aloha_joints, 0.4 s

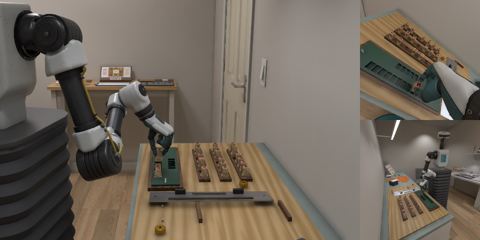R joints -9 19 123 -12 -105 78, 318 -372 90, 3 12 -99, 24 -97 -11, 5, tips 15 32 124, 16 60 125, 7 45 62, -10 43 56, -22 42 51. Torso joints 448. Base. Camera -928 -672 546, 95 18 -26, 18 -98 1
[-0.163, 0.326, 2.154, -0.208, -1.835, 1.362, 0.06, 0.015, 0.032, 0.124, 0.016, 0.060, 0.125, 0.007, 0.045, 0.062, -0.010, 0.043, 0.056, -0.022, 0.042, 0.051, 0.448, 0.000, 0.000, 0.000]

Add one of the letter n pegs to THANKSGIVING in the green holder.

[-0.141, 0.320, 2.105, -0.181, -1.859, 1.340, 0.00, 0.016, 0.045, 0.120, 0.017, 0.049, 0.121, 0.007, 0.045, 0.062, -0.010, 0.043, 0.056, -0.021, 0.042, 0.051, 0.448, 0.000, 0.000, 0.000]
